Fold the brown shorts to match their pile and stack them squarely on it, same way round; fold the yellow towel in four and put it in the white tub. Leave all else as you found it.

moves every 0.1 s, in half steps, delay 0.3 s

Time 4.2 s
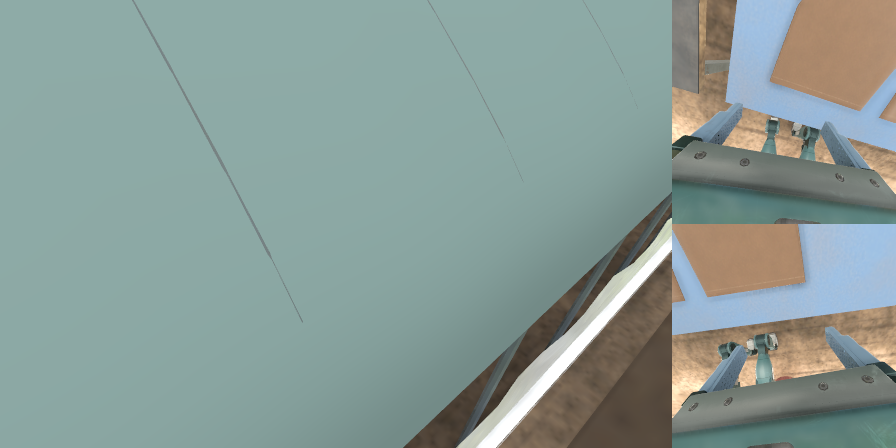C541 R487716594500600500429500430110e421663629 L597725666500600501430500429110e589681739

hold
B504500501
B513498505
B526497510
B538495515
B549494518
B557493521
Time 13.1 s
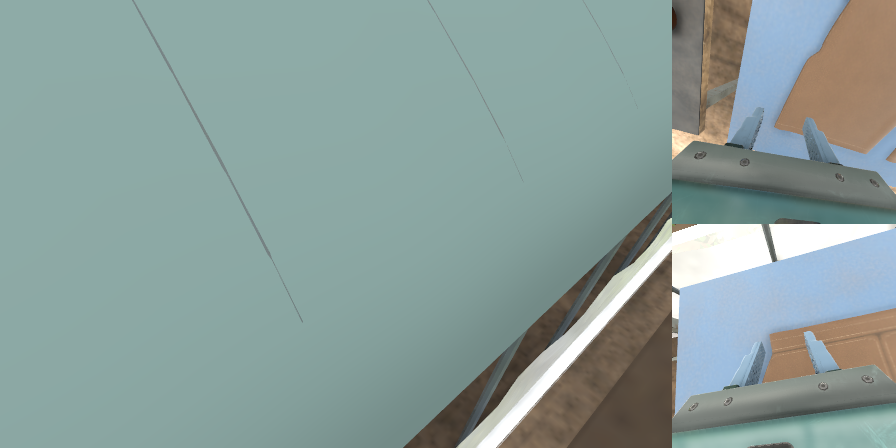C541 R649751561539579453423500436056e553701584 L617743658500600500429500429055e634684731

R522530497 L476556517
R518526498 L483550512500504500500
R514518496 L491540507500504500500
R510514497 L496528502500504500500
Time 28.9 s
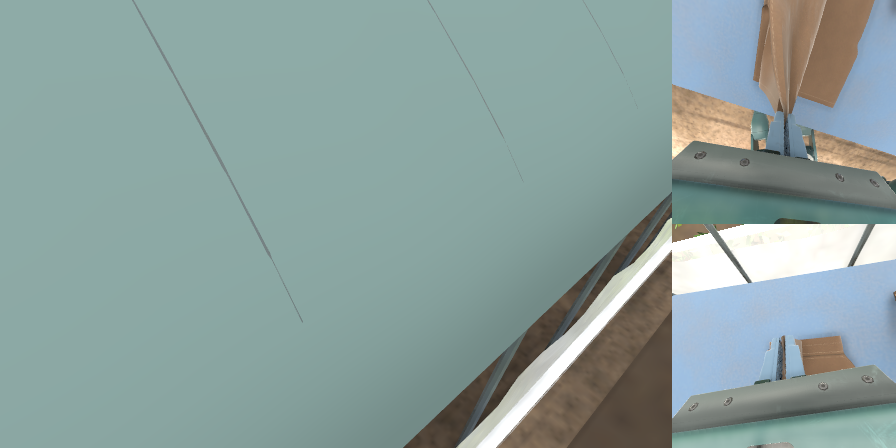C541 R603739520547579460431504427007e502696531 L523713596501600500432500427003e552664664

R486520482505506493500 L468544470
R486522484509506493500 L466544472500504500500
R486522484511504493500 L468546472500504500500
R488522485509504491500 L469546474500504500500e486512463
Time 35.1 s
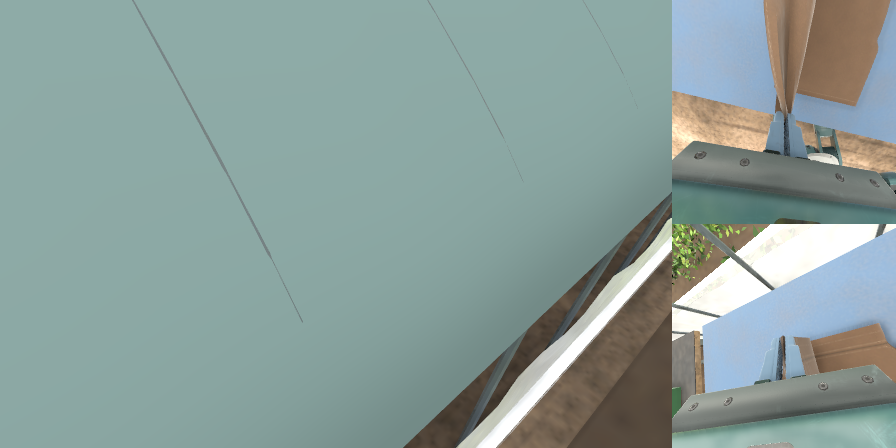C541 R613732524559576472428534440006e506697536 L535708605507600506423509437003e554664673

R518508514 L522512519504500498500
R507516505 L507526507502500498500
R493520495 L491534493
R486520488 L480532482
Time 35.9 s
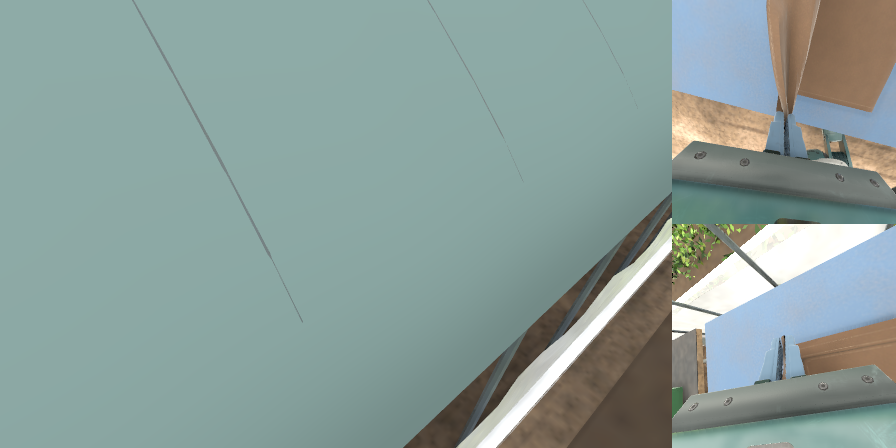C541 R616735527559576472428534440006e509699539 L539713609509599508424512436003e556666675

R482518486 L473528477
R482518486e481500478 L473530477e492500471
R484518486 L473530477
R484516486 L473530479
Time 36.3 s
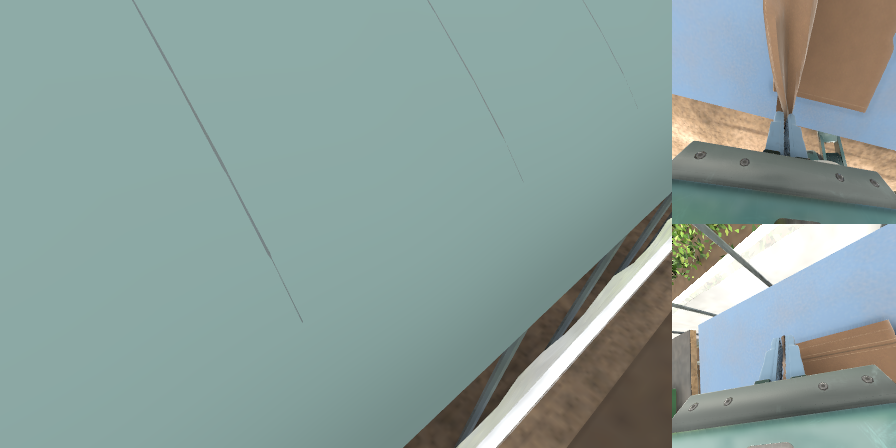C541 R612739524559576472428534440006e505700533 L533719604508599507424511436003e556668669

R484518488 L475532479
R484518488 L475532479
R486518488 L473532479
R486518488 L476532481
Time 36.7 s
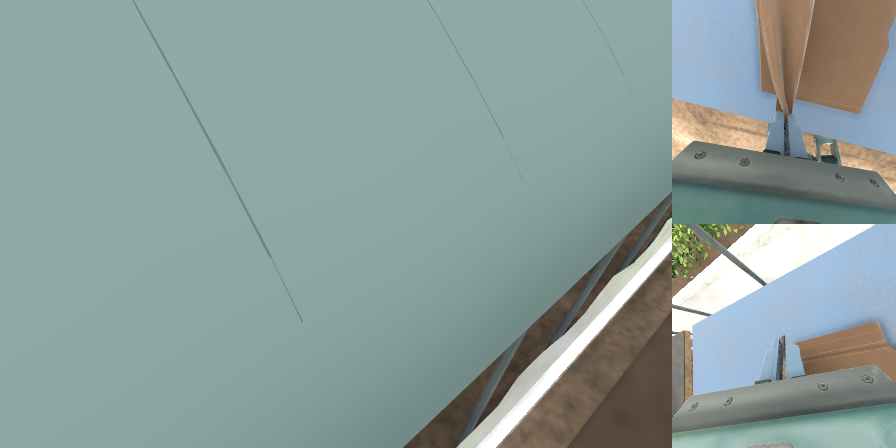C541 R609743521559576472428534440006e501701529 L528726600508599507424511436003e554669662

R487518490 L476532481
R486518488 L476532481
R487518490 L475532479
R487518490 L475532479
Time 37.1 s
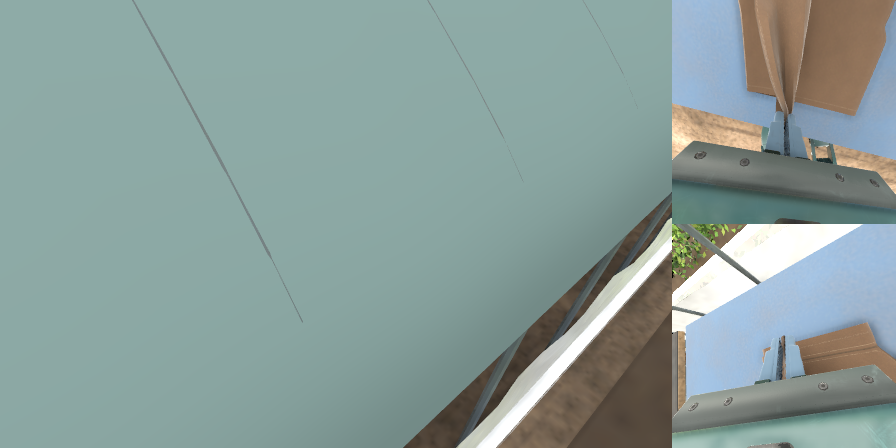C541 R606747519559576472428534440006e498703526 L522733595508599507424511436003e553671656

R489518489 L476534481
R489518489 L476534481498500502500e489510473
R489516489 L476534481
R489516491 L476532481
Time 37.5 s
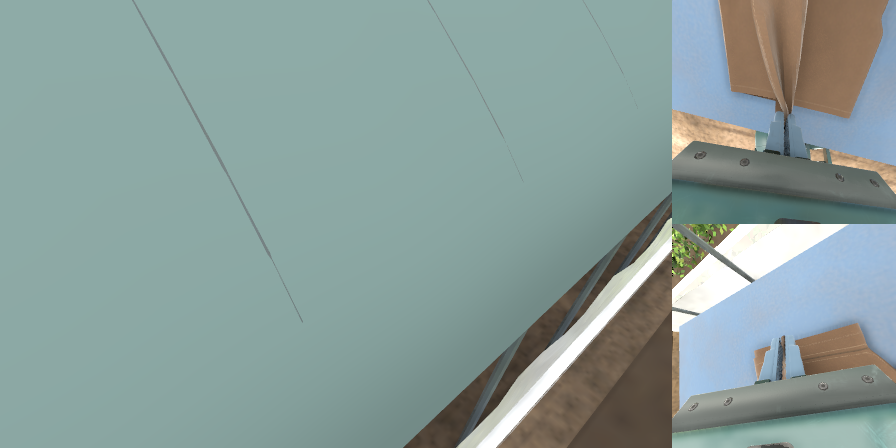C541 R603751516559576472428534440006e496704523 L517740591508599507424511436003e551674649

R489516491 L476534481
R489518489 L478534481
R489516491 L478536483498500502500
R491518491 L478536483
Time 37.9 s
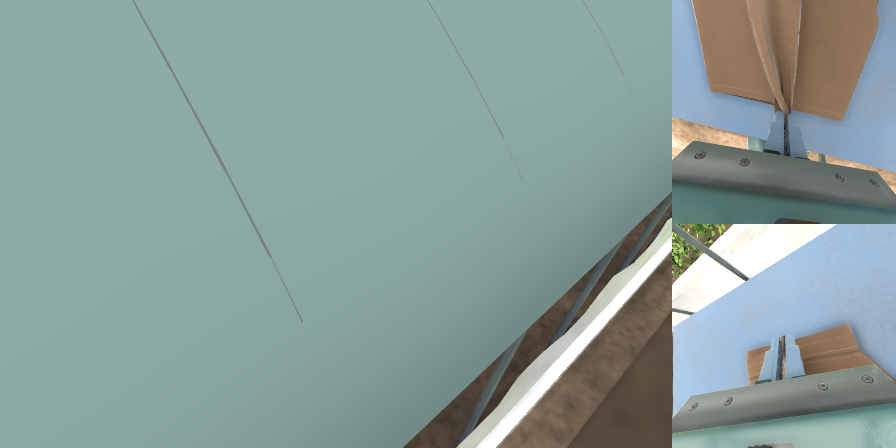C541 R600754514559576472428534440006e493706521 L512747587507600506424510436003e548677643

R491518491e489504493 L478536483
R491520491e493502495 L476534483
R491516493 L480532484498500502500
R493514495 L484528488
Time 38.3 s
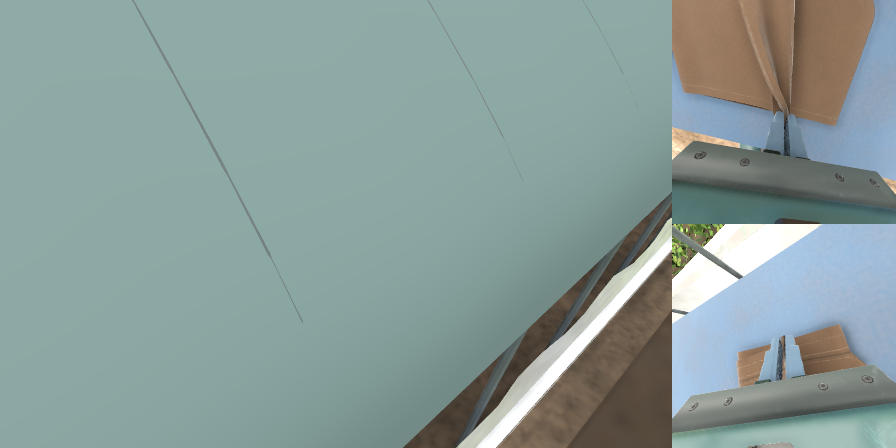C541 R598758512559576472428534440006e491708519 L507755583507600506424509436003e546681637

R495512495 L489522491
R497508494 L491516495
R498504496
L498502500
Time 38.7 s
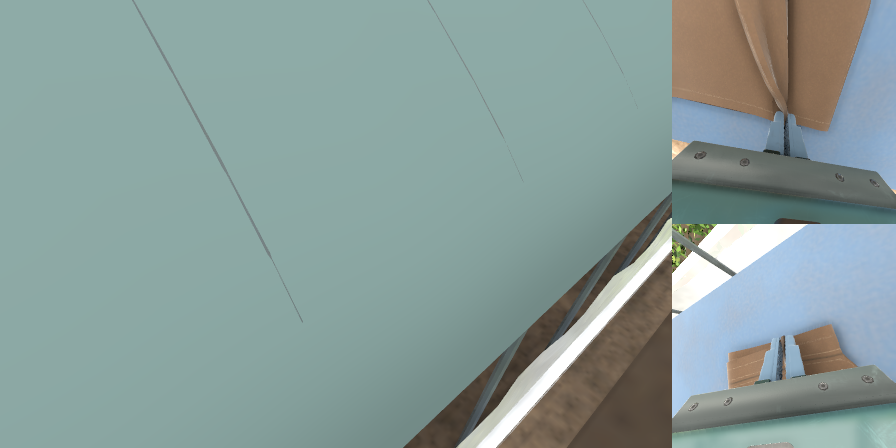C541 R596761511559576473428534440006e490708518 L504761579506600505424508436003e544685633

hold
hold
L498500498
R498500498 L496500497
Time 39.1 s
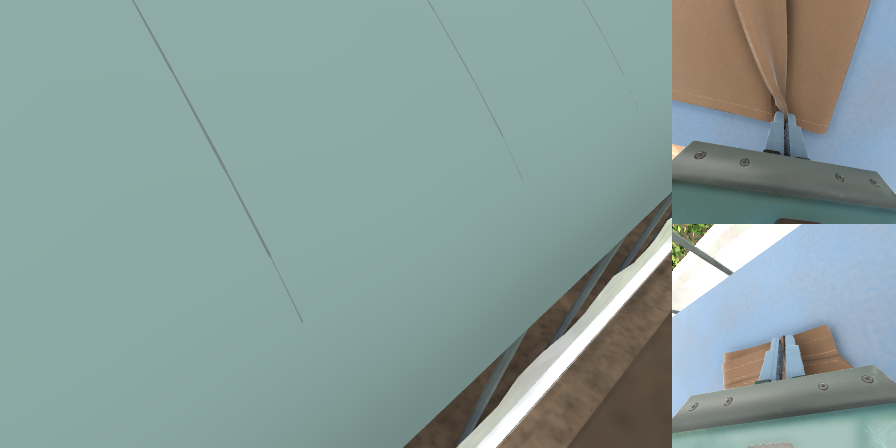C541 R596762510559576472428534440006e490709518 L503763579506600505424508436003e543685632

R495500495 L491500495
R493500493 L489502493502500500500
R493500495 L489502493502502498500
R493500493 L489500493502502498500
R493500493 L491500493502500498500
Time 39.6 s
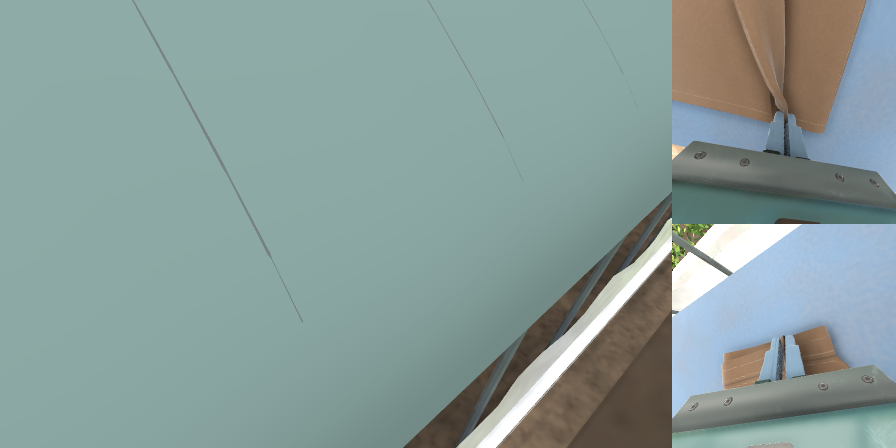C541 R595762510559576472428534440007e489709517 L502763578506600505424508436003e542686631

R495502495 L491500495
R498502496 L494500497
R498500496 L496500497502500500500
hold
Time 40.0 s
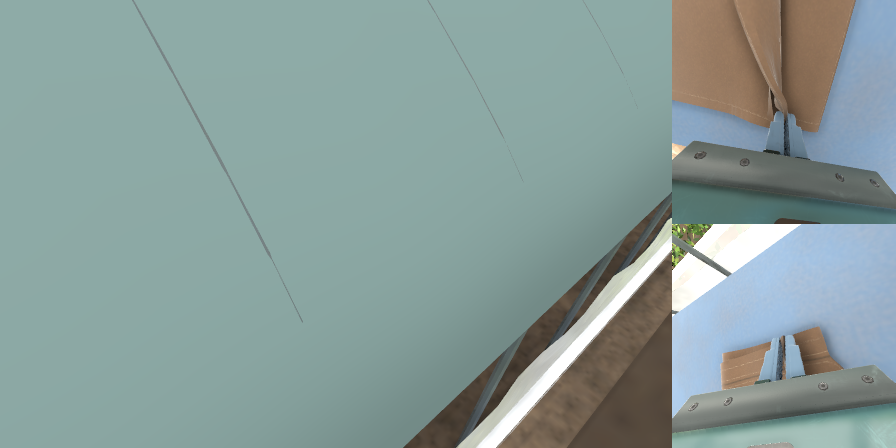C541 R593763508559576472428534440007e487709517 L500763576508599506423510437003e540686629

hold
hold
hold
R502500500500500500529 L498500500500500500532
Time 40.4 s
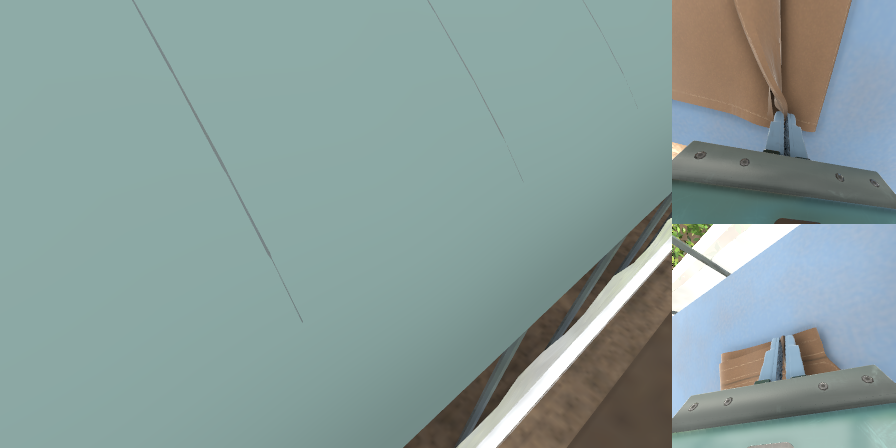C541 R593763508559576473428534440007e487709516 L499763576508599507423511437003e539686628

hold
hold
hold
hold
hold
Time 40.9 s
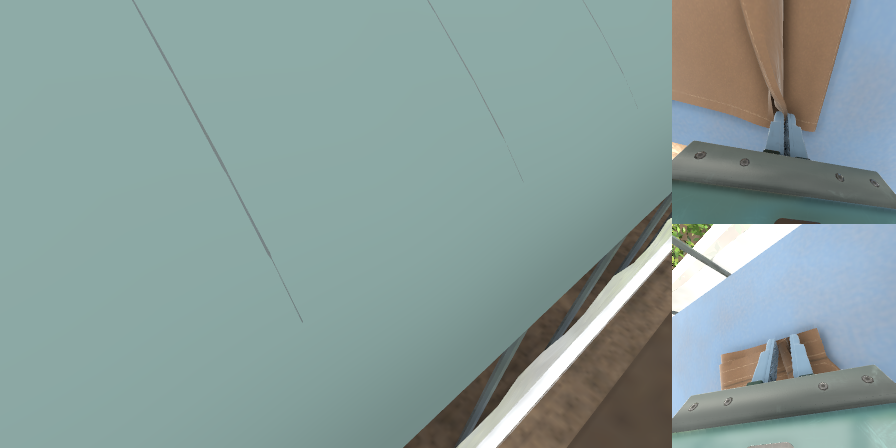C541 R593762508559576473428534440027e487709516 L499763576508599507423511437003e539686628

hold
hold
hold
hold
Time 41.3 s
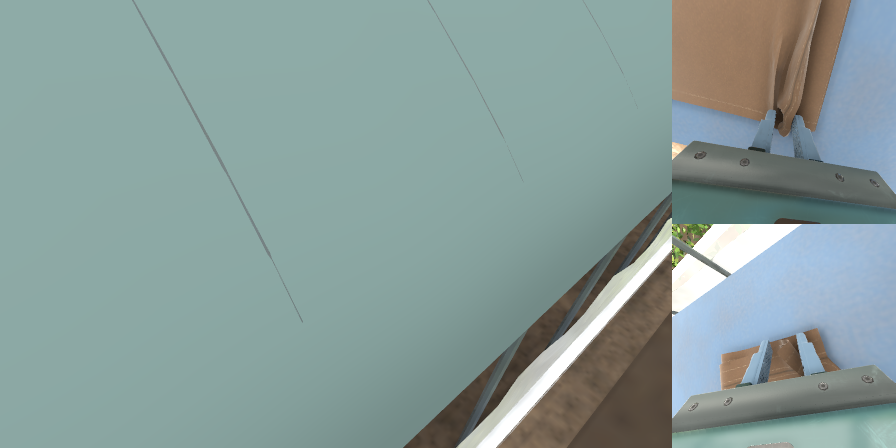C541 R593763508559576472428534440036e487709516 L499763576508599507423511437033e539686628

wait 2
R498500498
R493500495498500502500 L496502497498500502500
R487500490495500507500 L487504490495500505500e498500498
R476502481490500513500 L475504479491500511500e498504496
R464502472484500518500 L466502472488500516500
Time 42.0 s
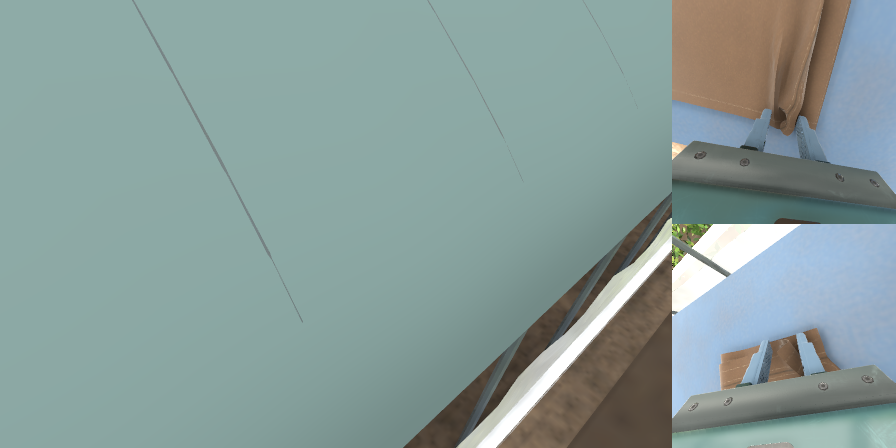C541 R593763508558576472428533440035e487709516 L499763576508599506423510437035e539686628

R460502467486500518500 L460500467484500518500
R462498466490500513500 L462496468484500518500
R465486474495500509500 L473486475488500516500
R468474482499500506500e478478488 L486474486491500511500
